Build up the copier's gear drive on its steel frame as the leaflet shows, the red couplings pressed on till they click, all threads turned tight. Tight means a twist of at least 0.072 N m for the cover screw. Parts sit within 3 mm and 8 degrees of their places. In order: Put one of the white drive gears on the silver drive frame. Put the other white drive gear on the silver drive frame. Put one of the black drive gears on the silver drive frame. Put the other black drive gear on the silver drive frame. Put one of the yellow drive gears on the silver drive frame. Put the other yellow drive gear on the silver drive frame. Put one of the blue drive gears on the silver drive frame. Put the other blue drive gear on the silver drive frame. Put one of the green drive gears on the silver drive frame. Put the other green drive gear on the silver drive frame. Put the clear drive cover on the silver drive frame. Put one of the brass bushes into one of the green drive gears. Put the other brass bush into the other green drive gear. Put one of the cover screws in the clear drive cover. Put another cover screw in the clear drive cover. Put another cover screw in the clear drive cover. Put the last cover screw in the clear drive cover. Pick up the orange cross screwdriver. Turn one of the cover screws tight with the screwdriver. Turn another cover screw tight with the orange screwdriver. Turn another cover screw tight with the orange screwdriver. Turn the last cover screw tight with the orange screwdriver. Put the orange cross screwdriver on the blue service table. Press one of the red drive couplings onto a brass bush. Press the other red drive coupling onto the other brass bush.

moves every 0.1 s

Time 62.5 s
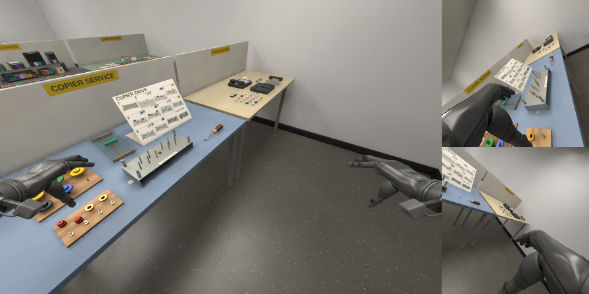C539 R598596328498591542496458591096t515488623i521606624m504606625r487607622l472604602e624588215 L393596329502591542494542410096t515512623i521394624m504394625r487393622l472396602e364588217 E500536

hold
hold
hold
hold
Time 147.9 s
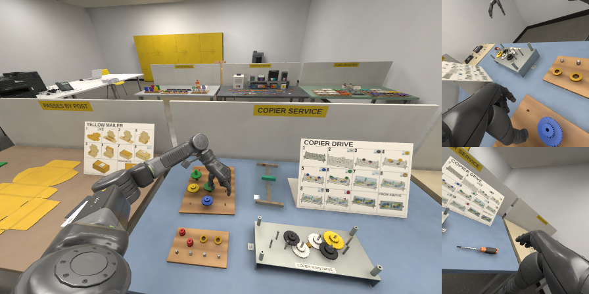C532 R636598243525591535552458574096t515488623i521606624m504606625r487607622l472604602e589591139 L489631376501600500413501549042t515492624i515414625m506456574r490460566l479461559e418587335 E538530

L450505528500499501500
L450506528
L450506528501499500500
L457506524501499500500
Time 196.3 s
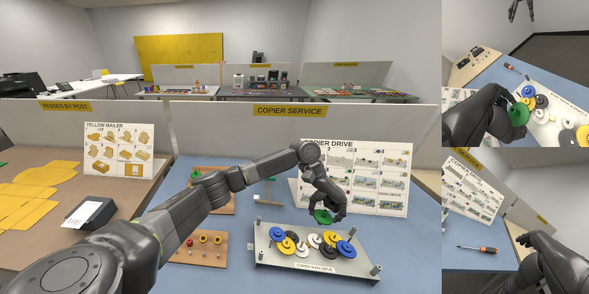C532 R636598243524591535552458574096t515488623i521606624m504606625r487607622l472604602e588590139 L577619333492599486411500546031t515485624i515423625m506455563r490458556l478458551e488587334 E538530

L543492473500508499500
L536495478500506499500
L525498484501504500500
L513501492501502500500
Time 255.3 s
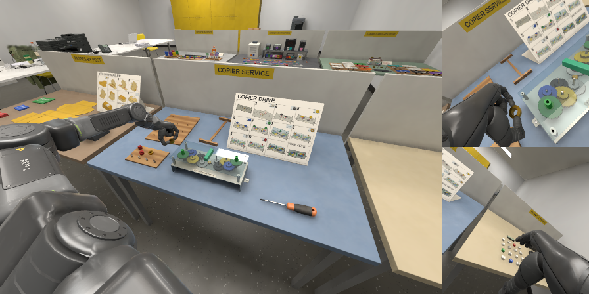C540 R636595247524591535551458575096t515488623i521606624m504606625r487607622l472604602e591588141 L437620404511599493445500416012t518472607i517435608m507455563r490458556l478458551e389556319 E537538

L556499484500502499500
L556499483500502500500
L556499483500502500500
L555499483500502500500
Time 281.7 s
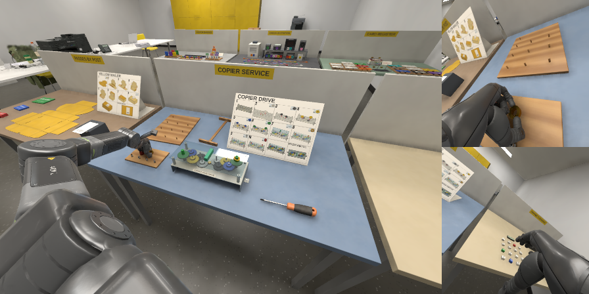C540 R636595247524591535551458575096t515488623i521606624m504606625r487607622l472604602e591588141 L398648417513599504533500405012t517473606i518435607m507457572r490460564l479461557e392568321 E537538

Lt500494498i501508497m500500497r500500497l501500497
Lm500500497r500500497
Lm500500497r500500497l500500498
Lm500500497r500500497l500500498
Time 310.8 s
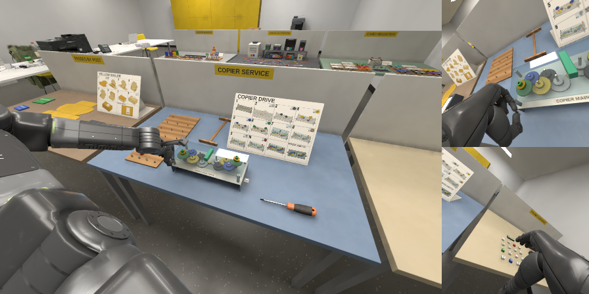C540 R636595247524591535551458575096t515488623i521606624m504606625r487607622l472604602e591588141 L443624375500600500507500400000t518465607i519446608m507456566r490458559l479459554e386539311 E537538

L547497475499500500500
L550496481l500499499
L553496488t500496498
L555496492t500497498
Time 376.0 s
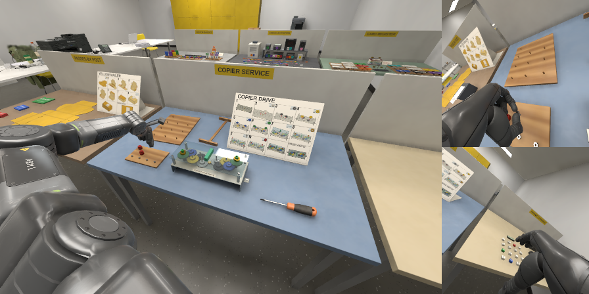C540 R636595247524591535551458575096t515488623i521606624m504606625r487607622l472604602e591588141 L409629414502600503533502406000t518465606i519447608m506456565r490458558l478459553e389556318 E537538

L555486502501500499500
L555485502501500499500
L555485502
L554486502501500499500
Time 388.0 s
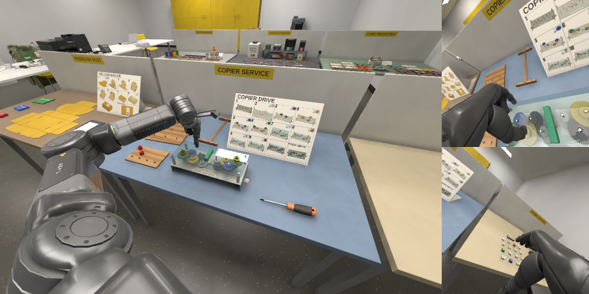C540 R636595247524591535551458575096t515488623i521606624m504606625r487607622l472604602e591588141 L469611393500600497501497400032t515486625i515422626m506457574r490460566l479461559e401569330 E537538

L541509463500505500500i500503500e511508507
L541508463500504500500t500497500
L541509463500504500500t501494499i501509499r500500499
L541510462500504500500t500499500i500501500r500499500
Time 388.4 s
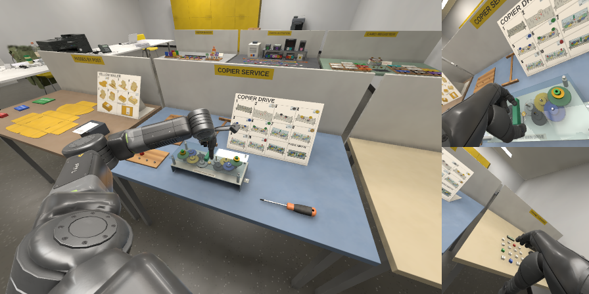C540 R636595247524591535551458575096t515488623i521606624m504606625r487607622l472604602e590588141 L486614378500600498495498400024t515481624i515427625m506457574r490460566l479461559e407574333 E537538

L541509463500505500500t500501500
L541508463500505500500t500501500
L542508465500504500500
L543509467500504500500e540519511
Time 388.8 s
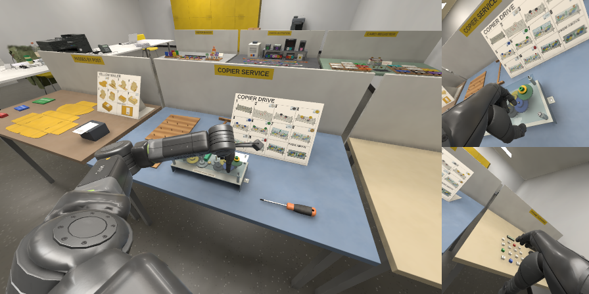C540 R636595247524591535551458575096t515488623i521606624m504606625r487607622l472604602e590588141 L503618363500600499489499401027t515482624i515424626m506457574r490459566l479461559e420583337 E537538

L547510471500505500500e545518510
L548509476500505500500e548517507
L550509479500504500500e550517504
L551510480500504500500e551515502
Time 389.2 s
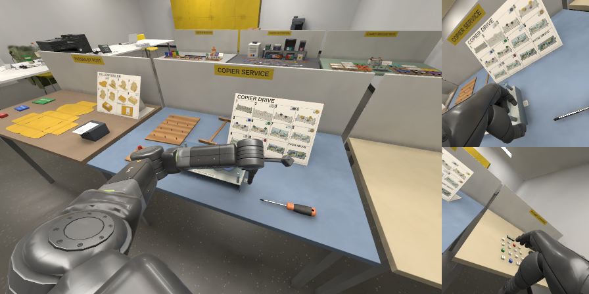C540 R636595247524591535551458575096t515488623i521606624m504606625r487607622l472604602e590588141 L523622352500600499483499401027t515482624i515424626m506457574r490459566l479461559e439590340 E537538

L552510481500505499500e551512499
L551509481500505499500e549510496
L551509480500505499500e550508493
L552510480500505500500e550506491
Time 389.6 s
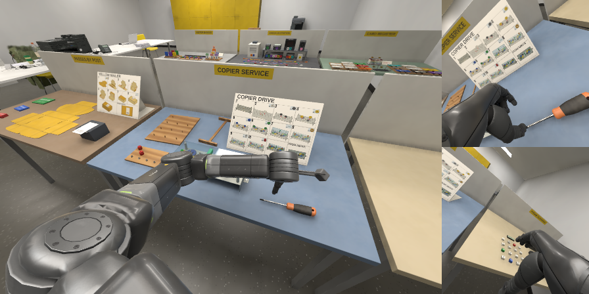C540 R636595247524591535551458575096t515488623i521606624m504606625r487607622l472604602e590588141 L544626344500600499476499403027t515482624i515424626m506457574r490459566l479461559e460594339 E537538

L550509481501505500500e548504489
L551508481501504499500e547502486
L550509481500504499500e545501483
L549509480500505499500e543499481
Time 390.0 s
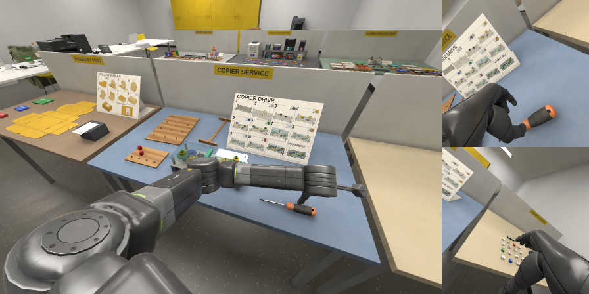C540 R636595247524591535551458575096t515488623i521606624m504606625r487607622l472604602e590588141 L565630336500600499470499405027t515482624i515424626m506457574r490459566l479461559e479595333 E537538

L538509485e533500484
L526509490501503499500
L512509495
L503507499
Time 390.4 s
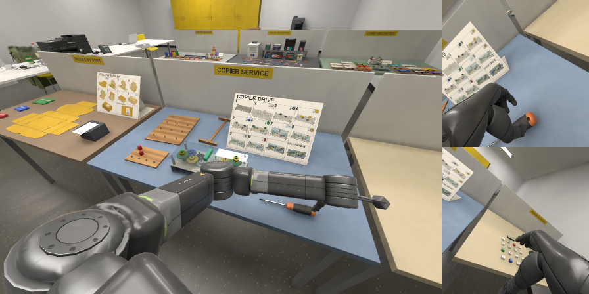C540 R636595247524591535551458575096t515488623i521606624m504606625r487607622l472604602e590587142 L575634332500600500467500406027t515482624i515424626m506457574r490459566l479461559e489595328 E537538

hold
L499502501
L499500500
hold
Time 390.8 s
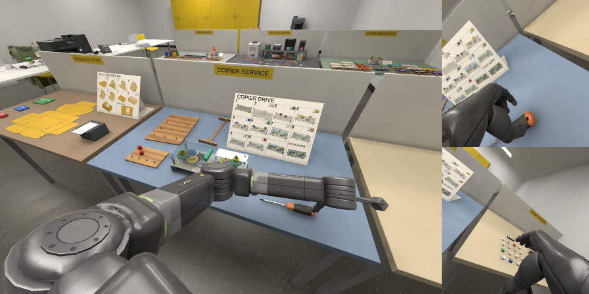C540 R636595247524591535551458575096t515488623i521606624m504606625r487607622l472604602e590587141 L575635332500600500467500406027t515482624i515424626m506457574r490459566l479461559e489596328 E537538

hold
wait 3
L498499501
hold
hold
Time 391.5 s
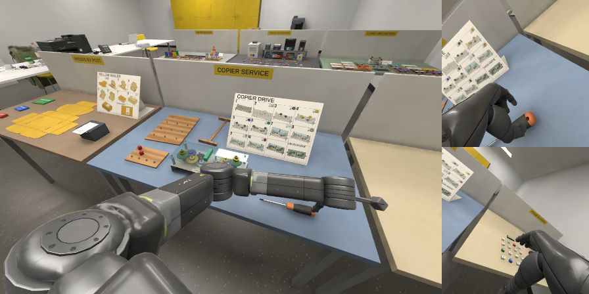C540 R636595247524591535551458575096t515488623i521606624m504606625r487607622l472604602e590587141 L574635332500600500467500406027t515482624i515424626m506457574r490459566l479461559e489596328 E537538

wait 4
L498499497t500501500i500499500
L497501495500499501500
L497512495
L499522498t500501500
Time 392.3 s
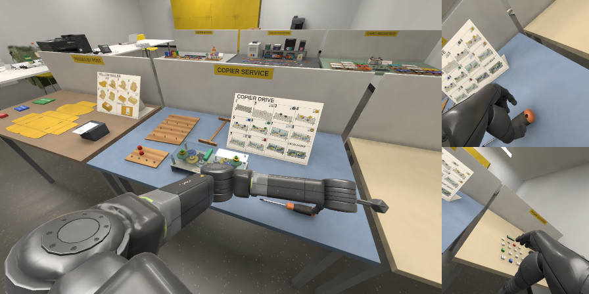C540 R636595247524591535551458575096t515488623i521606624m504606625r487607622l472604602e590587142 L574636331499600500467500405028t515483624i515423626m506457574r490459566l479461559e489597327 E537538

L499523499
L499516501
L499510500
L499507500
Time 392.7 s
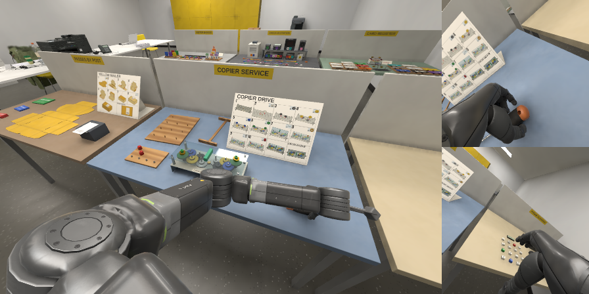C540 R636595247524591535551458575096t515488623i521606624m504606625r487607622l472604602e590587141 L574644331499600500467500405028t515484624i515423626m506457574r490459566l479461559e488600325 E537538

L500504500
hold
hold
Lt500497500i500504500
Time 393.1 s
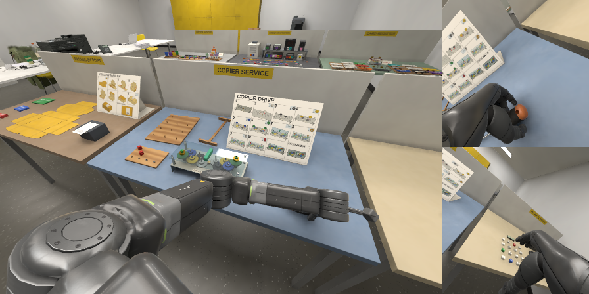C540 R636595247524591535551458575096t515488623i521606624m504606625r487607622l472604602e590587141 L574645331499600500467500405028t515483624i515423626m506457574r490459566l479461559e488601325 E537538

Lt500495500i500506500
Lt500495500i500506500
Lt500496500i500507500
Lt500496500i500507500
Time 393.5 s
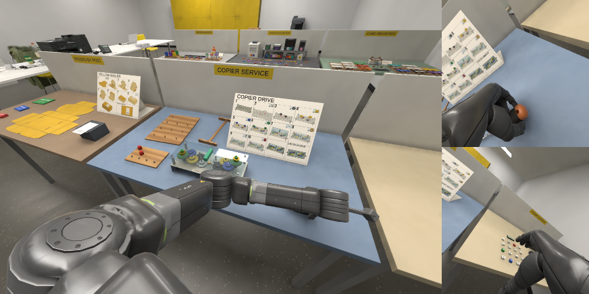C540 R636595247524591535551458575096t515488623i521606624m504606625r487607622l472604602e590587141 L574645330499600500467500405019t515478624i515431626m506457574r490459566l479461559e488601325 E537538

Lt500496500i500507500
Lt500496500
Lt500497499i501505498
Lt500496499i501506498m500500497r500500497l500500498
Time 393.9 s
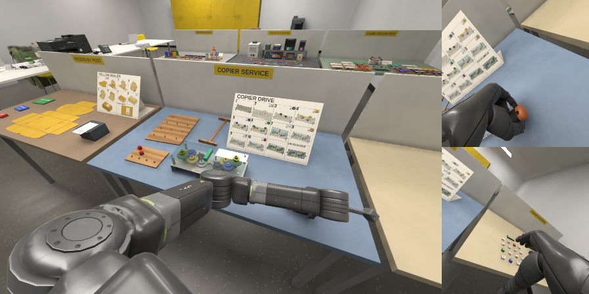C540 R636595247524591535551458575096t515488623i521606624m504606625r487607622l472604602e590587141 L574645331499600500467500405016t515477624i515435625m506457574r490459566l479461559e488601325 E537538

Lt500494499i501507498
Li500505499m500500497r500500497l500500497
Li500504499m500500497r500500497
Ll500499498
Lm500500498r500499498
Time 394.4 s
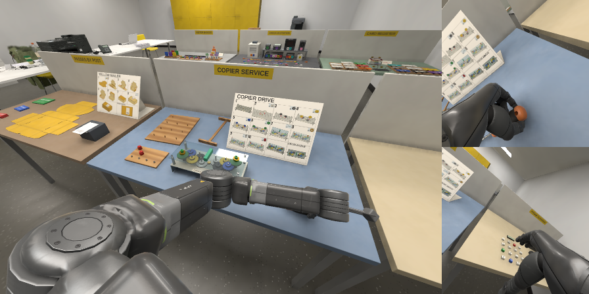C540 R636595247524591535551458575096t515488623i521606624m504606625r487607622l472604602e590587141 L574645331499600500467500405013t515475624i515438625m507457569r490459561l478460555e488601325 E537538

hold
hold
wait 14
L498494501
L498486501e501492505
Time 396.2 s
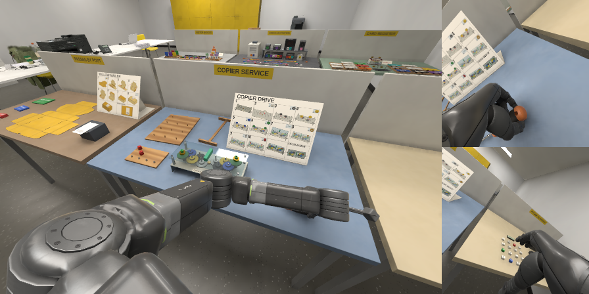C540 R636595247524591535551458575096t515488623i521606624m504606625r487607622l472604602e590587141 L574644331499600500467500405013t515475624i515438625m507457568r490459561l478460555e488601325 E537538

L497476501501500504500
L495468502503500509500
L492461503504500514500i501505499l501500499
L488457504505500517500t500495499i501506499m500499499r500500499e520469504
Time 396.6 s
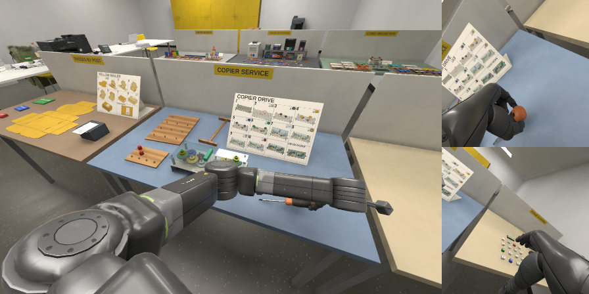C540 R636595247524591535551458575096t515488623i521606624m504606625r487607622l472604602e590587141 L571631332485599505467500405013t515475624i516438625m507457568r490459560l479460555e492594327 E537538

L482456506506500519500t500494499i501506499m500499498r500499498l500499498e516458510
L477458508507500519500t501492498i501507498m500500497r500499498e511449514
L472461510507500519500t501491498i501508497m500500497r500499498l500499498e506438516
L471464510506500519500t501491498i501509497r500499498e504430512
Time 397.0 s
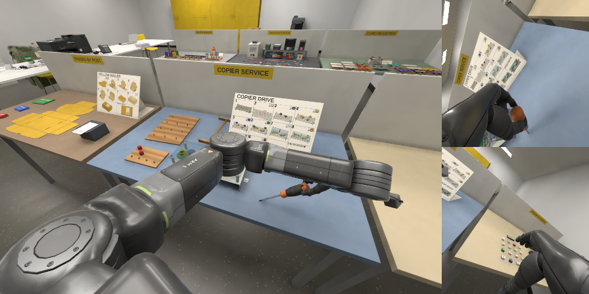C540 R636595247524591535551458575096t515488623i521606624m504606625r487607622l472604602e590587141 L560614335460591514467500406012t515474624i516439625m507456565r490458558l478459552e497574332 E537538

L480465507505500519500m500499498r500499498l500500498e512431500
L493465503505500518500e521437486
L501468499505500517500i501508498e525452478
L502471499505500514500e523463477
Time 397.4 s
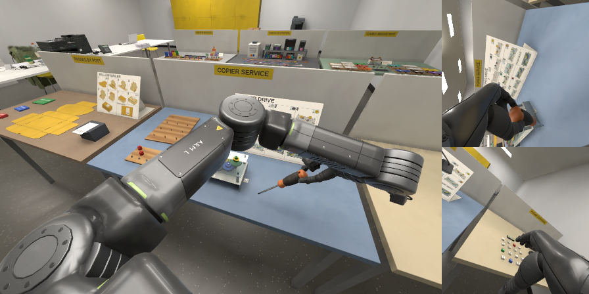C540 R636595247524591535551458575096t515488623i521606624m504606625r487607622l472604602e590587141 L557601336439577521467499406012t515474624i516439625m507455563r490457556l478459551e503549329 E537538

L501476500503500510500e513472483
L499478501e504477490
L498479501499500495500e494478499
L497478502496500488500e484475506
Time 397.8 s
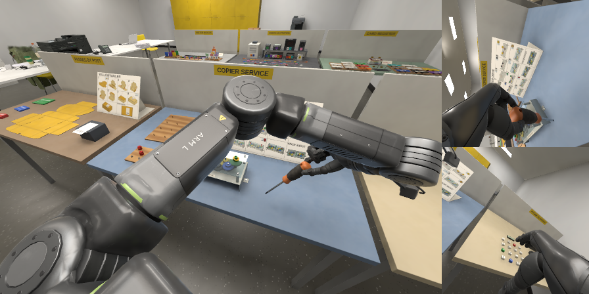C540 R636595247524591535551458575096t515488623i521606624m504606625r487607622l472604602e590587142 L557592337438576521467500406012t515474624i516439625m507455563r490457556l478459551e505538325 E537538

L496477502494500483500e476472510
L496478501494500482500e472474511
L496479501494500481500e472480512
L496480501493499481500e470487514
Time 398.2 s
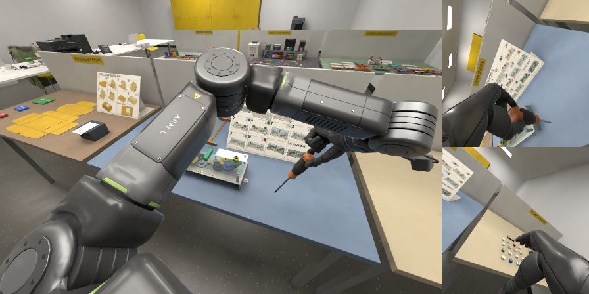C540 R636595247524591535551458575096t515488623i521606624m504606625r487607622l472604602e590587142 L557584337460591514467500406012t515474624i516439625m507455563r490457556l478459551e494528330 E537538

L496481501493499481500
L495483502494500482500
L495485502494500482500
L495487502493500482500
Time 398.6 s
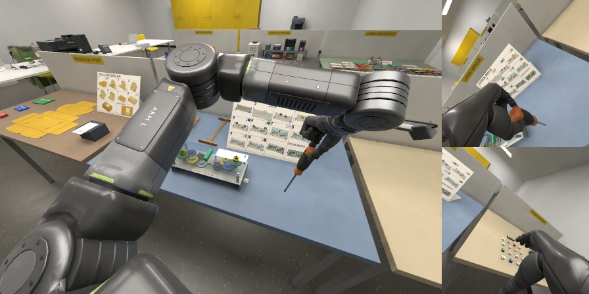C540 R636595247524591535551458575096t515488623i521606624m504606625r487607622l472604602e590587141 L556578337485599505467500406012t515474624i516439625m507455563r490457556l478459551e481526336 E537538

L496491501494500484500
L497494501496500488500
L498496501498500493500
hold
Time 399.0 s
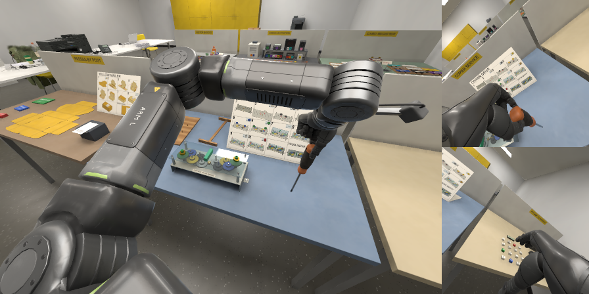C540 R636595247524591535551458575096t515488623i521606624m504606625r487607622l472604602e590587141 L556576337500600500467500406012t515474624i515439625m507455563r490457556l478459551e473528340 E537538

hold
hold
hold
L497500501
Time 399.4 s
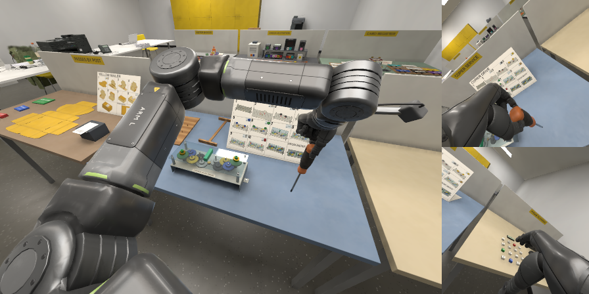C540 R636595247524591535551458575096t515488623i521606624m504606625r487607622l472604602e590587141 L556576337500600500467500406012t515474624i515439625m507455563r490457556l478459551e473528340 E537538

L494499503500499500500
L486499506500498500500
L478498509500496500500
L467498514500494500500e472498505
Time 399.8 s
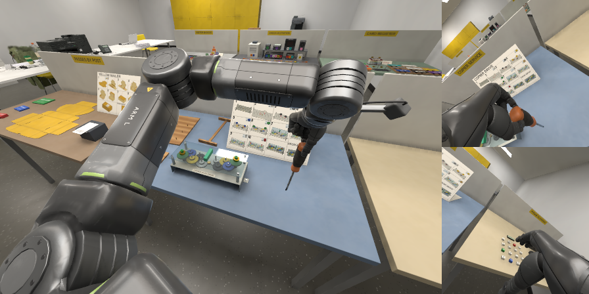C540 R636595247524591535551458575096t515488623i521606624m504606625r487607622l472604602e590587141 L550576340500600500471500404012t515474624i516439625m507455563r490457556l478459551e468529341 E537538

L459497518500493500500e464498505
L453497521500492500500e458501505
L450497522499491500500e455504504
L448497523500490500500e453506502
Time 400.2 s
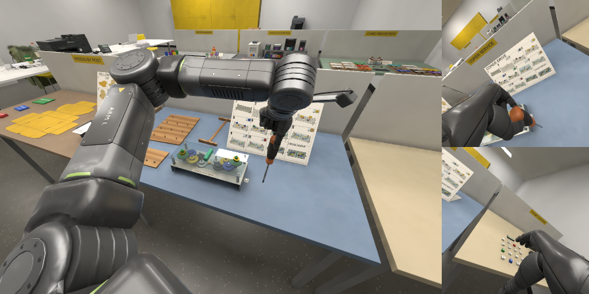C540 R636595247524591535551458575096t515488623i521606624m504606625r487607622l472604602e590588141 L531575348500600499483500402012t515474624i515439625m507455563r490457556l478459551e452529343 E537538

L448497523500490500500e453507499
L448498523500491501500e454507496
L448497524500491501500
L447497524500491500500
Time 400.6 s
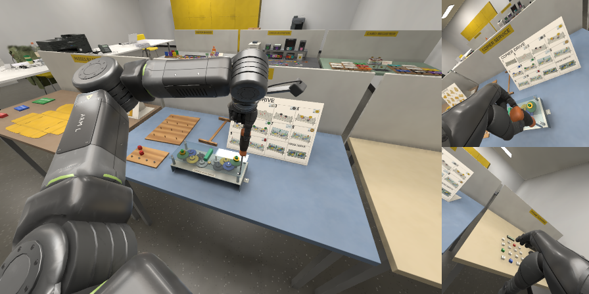C540 R636595247524591535551458575096t515488623i521606624m504606625r487607622l472604602e590587141 L510574358500600500496500400012t515474624i515439625m507455563r490457556l478459551e433532342 E537538

L447497524500490500500
L448497523500491500500
L449497523500491501500
L448498524500490501500e463513484
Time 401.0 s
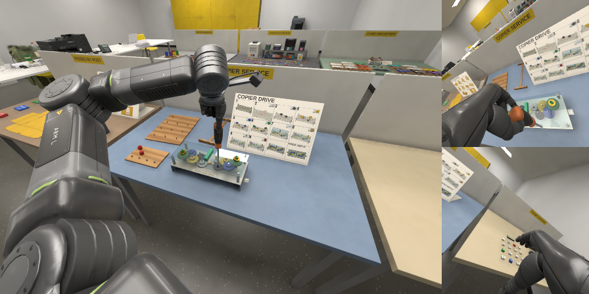C540 R636595247524591535551458575096t515488623i521606624m504606625r487607622l472604602e590588141 L489573367500600500509500400012t515474624i515439625m507455563r490457556l478459551e415539338 E537538

L449497523500490500500e466513483
L449497523500491500500e468514482
L449498523500491501500
L448498524500490501500
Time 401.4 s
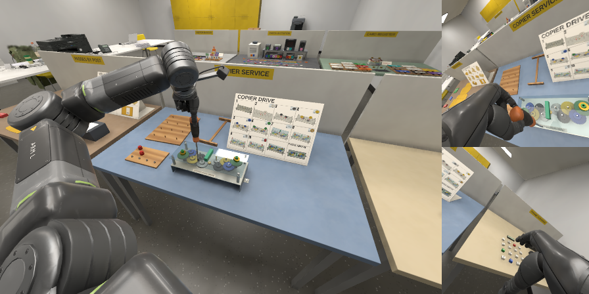C540 R636595247524591535551458575096t515488623i521606624m504606625r487607622l472604602e591588141 L468573377500600500522500403012t515474624i515439625m507455563r490457556l478459551e402545331 E537538

L450497523500491500500
L452497522500491500500
L455498521500491501500
L461498518500492501500
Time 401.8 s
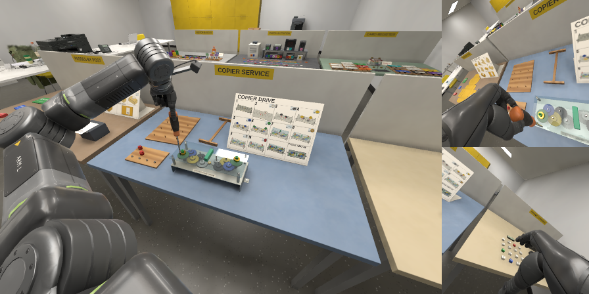C540 R636595247524591535551458575096t515488623i521606624m504606625r487607622l472604602e591588141 L448572386500600499535499406012t515474624i515439625m507455563r490457556l478459551e395551325 E537538

L468498515501494500500
L477499511501496500500
L484499508500497501500
L492499505
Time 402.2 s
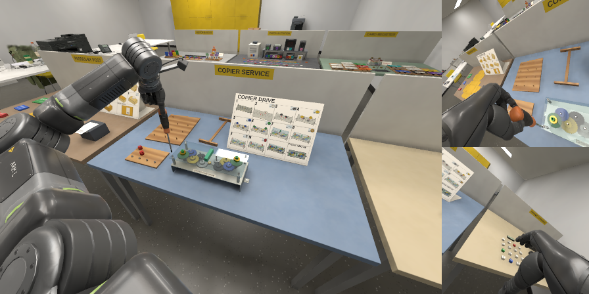C540 R636595247524591535551458575096t515488623i521606624m504606625r487607622l472604602e591588141 L439572390500600499540499408012t515474624i515439625m507455563r490457556l478459551e392553322 E537538

L496499503500499500500
L499499502
hold
hold
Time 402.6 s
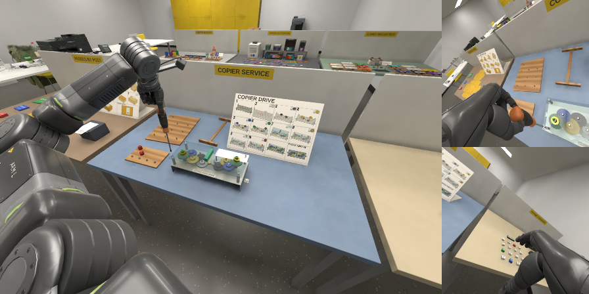C540 R636595247524591535551458575096t515488623i521606624m504606625r487607622l472604602e591588141 L438571390500600500540500408012t515474624i515439625m507455563r490457556l478459551e392553322 E537538

hold
hold
L502499500
L503499500
